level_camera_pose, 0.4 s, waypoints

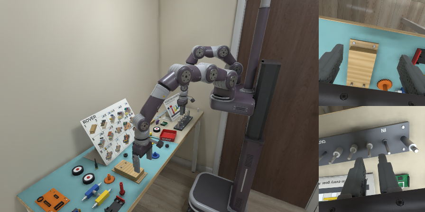R 185 567 1222, 0 100 0, -49 0 -87, 24. L -83 556 623, 0 100 0, -50 0 -86, 90. Base. Camera 684, 0 38 92, 100 1 0
R546642556500600500451500413024 L479639406500600500450500414090 B500500500

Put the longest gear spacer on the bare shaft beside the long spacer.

R545642554500600500451500413024 L478640405500600501450501413090 B525572500
